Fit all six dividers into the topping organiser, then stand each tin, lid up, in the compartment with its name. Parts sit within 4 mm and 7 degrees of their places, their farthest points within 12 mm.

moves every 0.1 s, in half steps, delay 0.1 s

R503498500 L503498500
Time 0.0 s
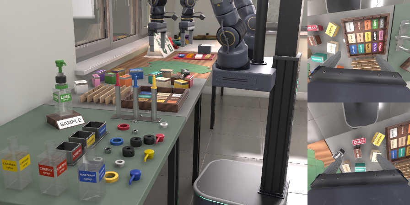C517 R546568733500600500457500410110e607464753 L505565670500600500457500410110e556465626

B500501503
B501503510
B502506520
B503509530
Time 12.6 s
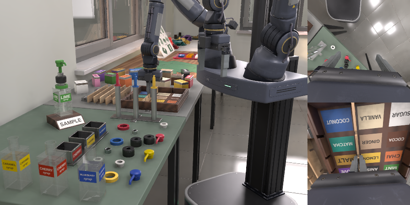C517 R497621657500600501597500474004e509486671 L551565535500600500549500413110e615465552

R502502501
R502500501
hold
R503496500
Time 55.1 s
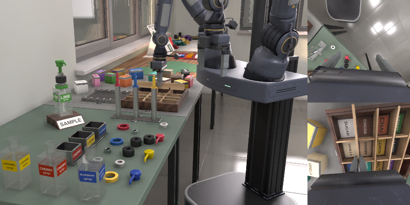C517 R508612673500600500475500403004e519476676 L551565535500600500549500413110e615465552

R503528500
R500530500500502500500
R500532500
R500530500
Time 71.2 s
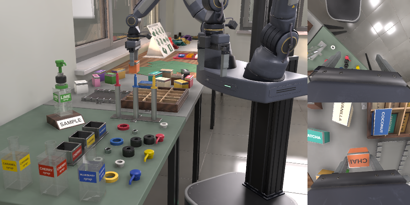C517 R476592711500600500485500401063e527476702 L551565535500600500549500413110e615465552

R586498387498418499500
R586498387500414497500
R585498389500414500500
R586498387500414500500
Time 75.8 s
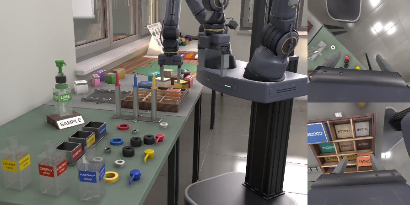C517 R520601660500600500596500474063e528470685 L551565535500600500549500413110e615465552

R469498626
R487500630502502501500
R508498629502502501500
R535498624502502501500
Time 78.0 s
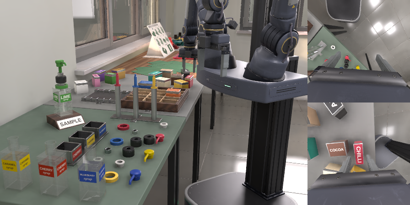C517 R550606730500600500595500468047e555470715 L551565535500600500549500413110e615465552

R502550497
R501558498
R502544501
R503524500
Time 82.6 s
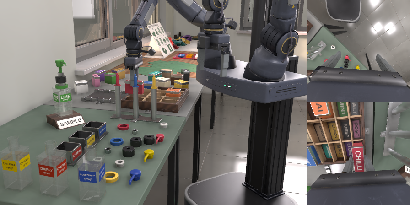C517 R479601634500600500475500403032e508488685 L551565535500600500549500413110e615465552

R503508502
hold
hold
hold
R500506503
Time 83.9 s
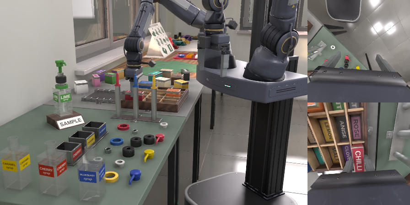C517 R479613635499600500475500403032e502496682 L551565535500600500549500413110e615464552

hold
hold
hold
R502500501
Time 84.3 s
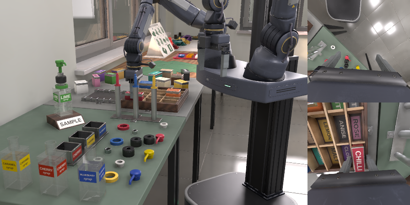C517 R479614635500600500475500403045e501497681 L551565535500600500549500413110e615464552

hold
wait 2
R503472500
R500444503
R488420516
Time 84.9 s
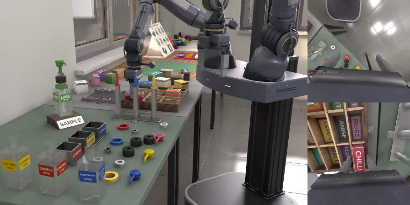C517 R479613635500600500475500403045e502496682 L551565535500600500549500413110e615464552

R470416532e534468544
R444436555e522486550
R427464573e508504545
R434484568e500512533
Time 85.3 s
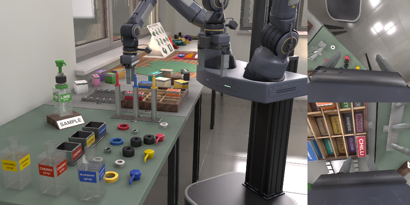C517 R473598641499600500475500403045e508489690 L551565535500600500549500413110e615465552

R454494548e497514520
R477498525
hold
hold
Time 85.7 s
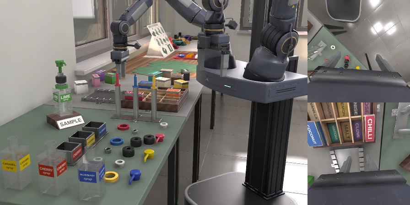C517 R462596651500600500475500403045e508491695 L551565535500600500549500413110e615465552

hold
B500497503
B498487513
B496473527
R499500504 B495459540
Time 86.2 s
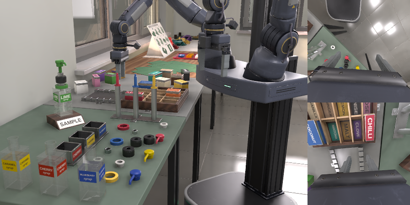C517 R461596650499600500476500403045e507491696 L552565536500600500551500414110e616465554

B494448550
B494441557
B494437562
B494437562
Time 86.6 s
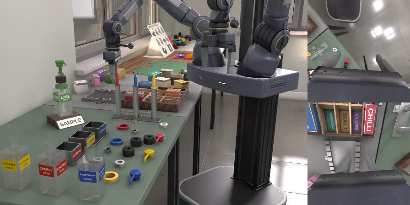C517 R453596649500600500489500401045e492491699 L558565548500600500562500421110e619465574

B494442557
B495449550
B496459540
B497474526
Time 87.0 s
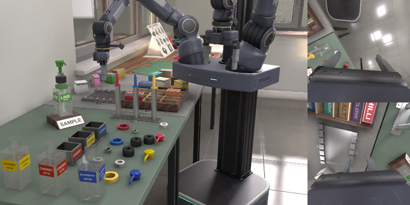C517 R442596645500600500506500400045e472491701 L562565562500600500574500433110e618465598

B498488513
hold
hold
hold
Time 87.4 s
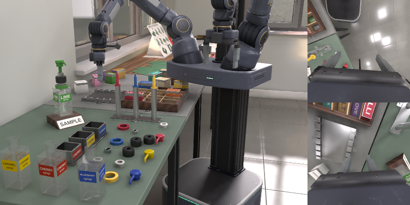C517 R439596643500600500511500401045e467491700 L564565566500600500577500436110e618465605

hold
hold
hold
hold
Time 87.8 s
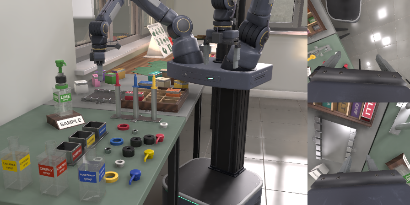C517 R439596643500600500511500401045e467491700 L564565566500600500577500436110e618465605

R486488504500496500500
R464480510500488500500
R438480514500468500500
R420488518500444500500
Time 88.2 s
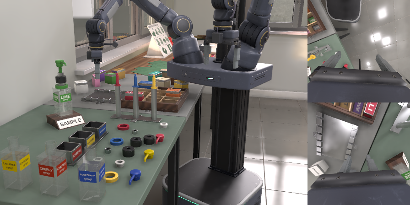C517 R434593644500600500517500401045e467491701 L564565566500600500577500436110e618465605

R413496520500426500500
R411498522500416500500
R415498520502414501500e468556508
R418500520500412503500
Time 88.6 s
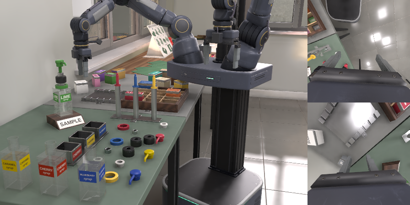C517 R416593648501600500564499423045e461500704 L563565566500600500577500436110e618465605

R414508522500410503500
R415518520500414500500
R425534517500424500500
R442546513500440500500
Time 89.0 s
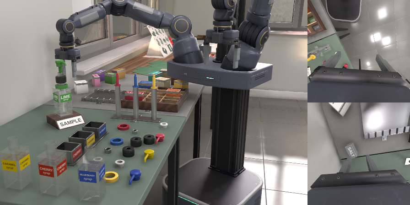C517 R399595652501600500596499474045e455512703 L564565566500600500577500436110e618464605

R465548508500462503500
R486540502500484503500
R499524502
hold
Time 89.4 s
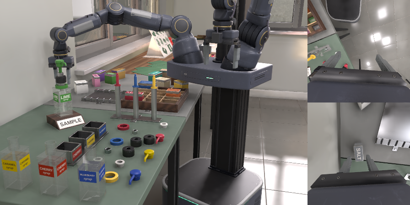C517 R392605653501600500600499496045e452523699 L563565566500600500577500436110e618464605

R503500500
hold
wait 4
R503496502
hold
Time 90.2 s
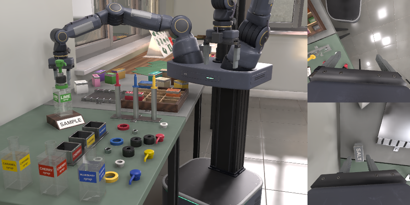C517 R392606653500600500600500496045e452524699 L563565566500600500577500436110e618464605

hold
R503498500
hold
R503502500
R503524500
R503548500
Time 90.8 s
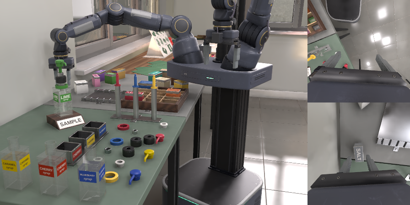C517 R392606653500600500600500496045e452524699 L563565566500600500577500436110e618464605

R503554500
R502542501e494536498
R502524501e497522498
Re498510499
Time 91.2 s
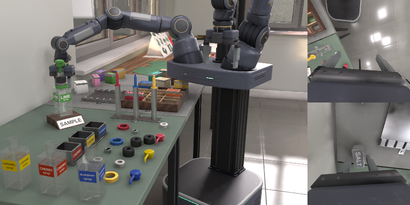C517 R392615653500600500600500496045e451530698 L563565566500600500577500436110e618464605

hold
R503498500500500500482
hold
hold
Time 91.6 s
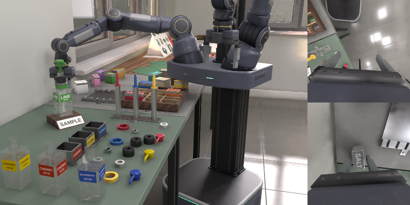C517 R392617653500600500600500496045e451531699 L563565566500600500577500436110e618464605

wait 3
R502498501500500500495
hold
hold
R503474500
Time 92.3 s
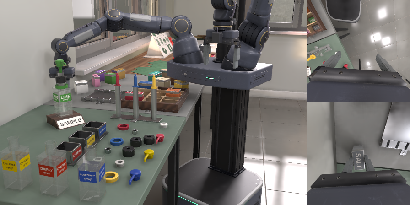C517 R392617653501600500600499496032e451532698 L563565566500600500577500436110e618464605

R503446500
R503416500
R513404500500502500500
R546406490500514500500
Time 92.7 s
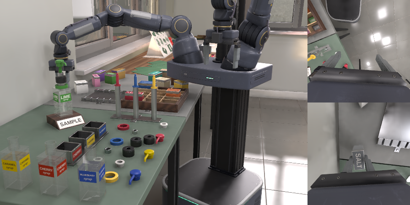C517 R392605653500600500600500496032e452526699 L563565566500600500577500436110e618464605

R583422482500526500500
R615452474500538500500e530416529
R629478472500546500500e533428523
R635496471501550498500
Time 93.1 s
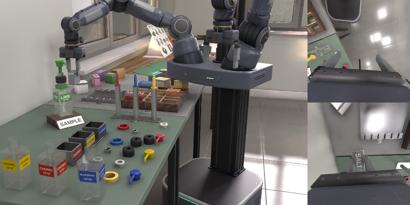C517 R410592649499600500597501476032e457508705 L564565566500600500577500436110e618465605

R636498470498556499500
R636498470498560499500
R636498470498564499500
R636498470500564497500e533456475
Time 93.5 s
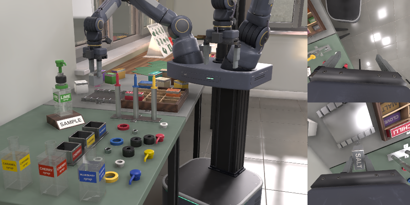C517 R437592643499600500580501440032e464495705 L564565566500600500577500436110e618465605

R635498471500566497500e532462469
R635498471500566500500e533464462
R636498470500566500500
R633498470498564499500
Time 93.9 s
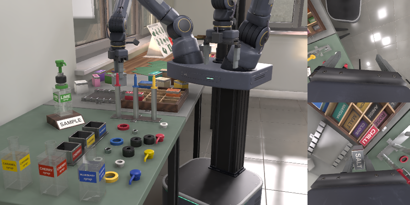C517 R465592637499600500544501410032e472485699 L564565566500600500577500436110e618465605

R630498470498562499500
R632498472498558499500
R632498472501554498500e535486436
R632502472501548498500e536492429
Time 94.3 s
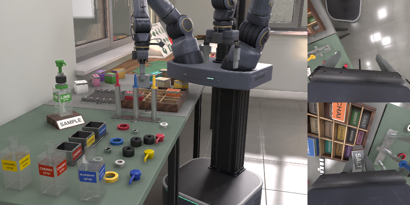C517 R492592630500600500504500400032e480479687 L564565566500600500577500436110e618465605

R626508472498542499500e542496424
R604524478498532499500e539504424
R579538484500522500500e530516427
R542544492e516522441
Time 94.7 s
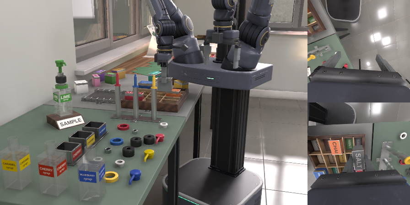C517 R515595625500600500477500403032e488478672 L564565566500600500577500436110e618465605

R515542497
R499526502498500499500
hold
R500500503
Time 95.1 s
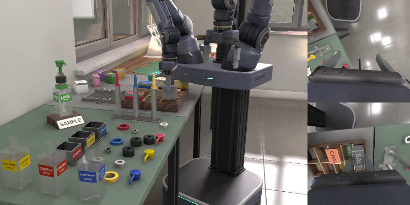C517 R519603624500600500475500403032e490482663 L564565566500600500577500436110e618465605

hold
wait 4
R499500502
R498500503
hold
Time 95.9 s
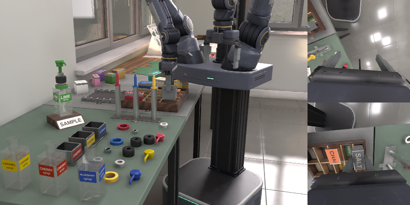C517 R519603624500600500475500403032e490482663 L564565566500600500577500436110e618465605

hold
hold
R500506503
R499516504
R499524504
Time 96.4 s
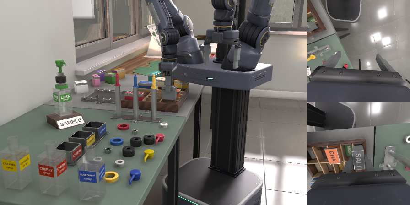C517 R518604624500600500475500403032e490483662 L564565566500600500577500436110e618465605

R499530502
R502532501
R502530501
R502524501
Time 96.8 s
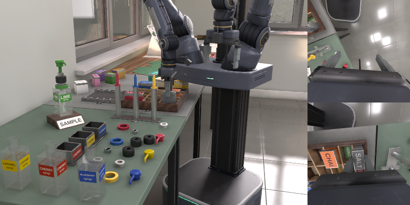C517 R518611624500600500475500403032e491486658 L564565566500600500577500436110e618465605

R499520502500502500513
hold
R500504500
hold
